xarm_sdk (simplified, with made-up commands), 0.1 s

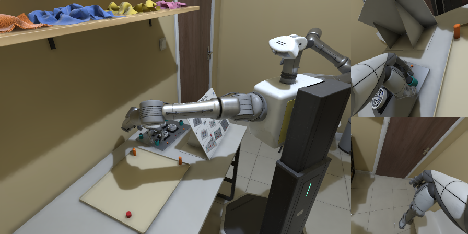R 426 -521 362, 0 0 -100, 100 0 0, 104, tips 9 -10 133, 25 112 135, 7 113 135, -11 113 131. L 495 495 40, -1 0 -100, 10 100 0, 33, tips 15 -26 134, 26 -75 136, 7 -75 135, -11 -43 71. Base. Camera -539 856 819, 78 -38 -49, -46 -89 -5
right.set_servo_cartesian([426.3, -521.4, 362.4, -179.9, -0.1, 90.0])
right.set_gripper_position(850)
right.move_thumb(8.8, -10.0, 133.1)
right.move_index(24.9, 112.2, 134.9)
right.move_middle(6.5, 112.7, 135.3)
right.move_ring(-11.4, 113.1, 131.3)
left.set_servo_cartesian([494.7, 495.3, 39.8, 179.8, -0.6, 174.4])
left.set_gripper_position(269)
left.move_thumb(14.6, -26.0, 133.9)
left.move_index(25.8, -74.9, 135.8)
left.move_middle(7.1, -75.1, 135.0)
left.move_ring(-10.9, -43.2, 71.2)
base.move(0.0, 0.0, 0.0)

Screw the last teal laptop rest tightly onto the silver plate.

right.set_servo_cartesian([426.5, -521.5, 362.3, -179.9, -0.1, 90.0])
left.set_servo_cartesian([494.6, 495.9, 40.0, 180.0, -0.1, 177.4])
left.set_gripper_position(263)
left.move_thumb(15.0, -25.9, 133.1)
left.move_index(25.7, -74.8, 135.8)
left.move_ring(-10.9, -43.0, 71.1)
